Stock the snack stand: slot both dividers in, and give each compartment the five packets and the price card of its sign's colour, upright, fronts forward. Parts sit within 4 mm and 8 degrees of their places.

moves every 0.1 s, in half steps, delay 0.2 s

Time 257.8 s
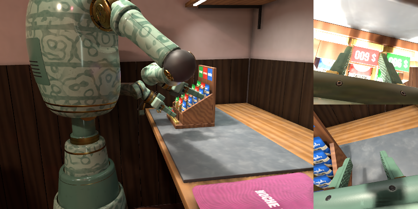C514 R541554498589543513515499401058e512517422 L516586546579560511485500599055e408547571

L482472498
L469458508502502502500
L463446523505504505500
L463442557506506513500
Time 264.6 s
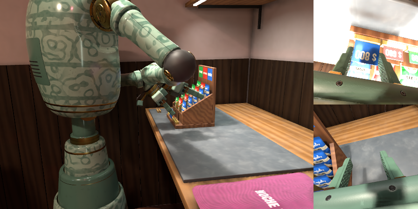C514 R541554498589543513515499401058e512517422 L513580528564577509486500599049e424541571

L525508505502500482500
L525506505502500482500
L515504504500500488500
L504500501
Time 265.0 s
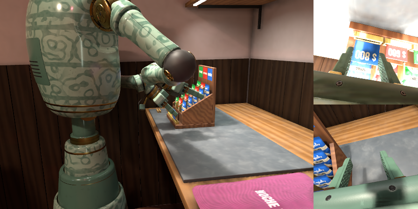C514 R541554498589543513515499401058e512517422 L517581529571570510485500599049e424540571

L500500500500500498500
hold
hold
hold
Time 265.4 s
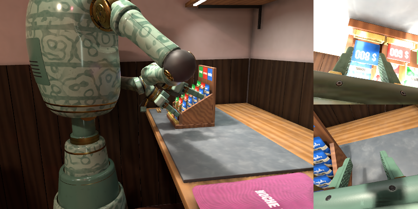C514 R541554498589543513515499401058e512517422 L519581529574567510485501599049e424540572

L498502500
L498508500
L498510500
L500508500
L500508500
L500510500
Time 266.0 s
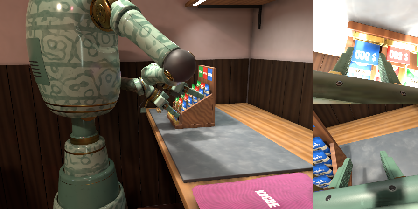C514 R541554498589543513515499401058e512517422 L518583529574566510485501599049e424540572

L498512500
L498510500
L500510500
hold
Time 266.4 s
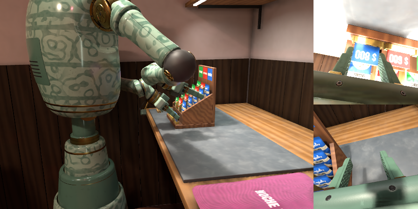C514 R541554498589543513515499401058e512517422 L518585529574567510485501599049e424540571

hold
L500500500
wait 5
L500500500500500500506
hold
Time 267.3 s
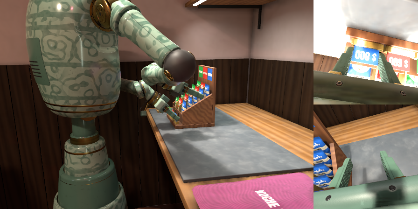C514 R541554498589543513515499401058e512517422 L518586529574567510485501599049e424540571

hold
hold
hold
hold
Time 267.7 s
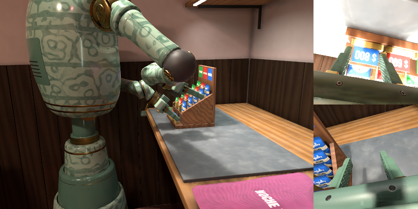C514 R541554498589543513515499401058e512517422 L519586529574567510485501599055e424540571

L492488499
L484476500
L479470511
L477468525
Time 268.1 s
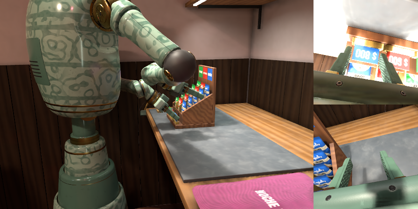C514 R541554498589543513515499401058e512517422 L518585529574567510486501599055e424540571

L468462551
L462458576
L461454586
L463456584
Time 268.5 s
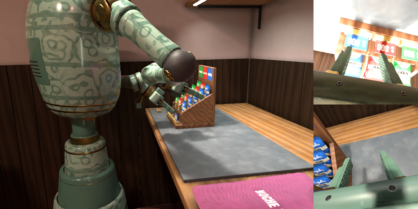C514 R541554498589543513515499401058e512517422 L512577536574567510486501599055e419541578

L472468562
L483480539
L494490517
L499496506
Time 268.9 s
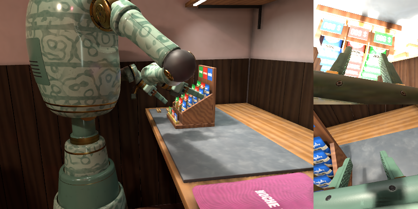C514 R541554498589543513515499401058e512517422 L505570551574566510486501599055e410539592

hold
hold
hold
hold
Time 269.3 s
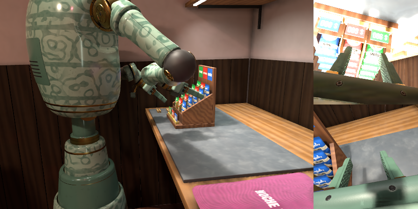C514 R541554498589543513515499401058e512517422 L505569552574566510486501599055e409539594

hold
L498498500500500500540
L498498500500500500540
L500500500500500500540
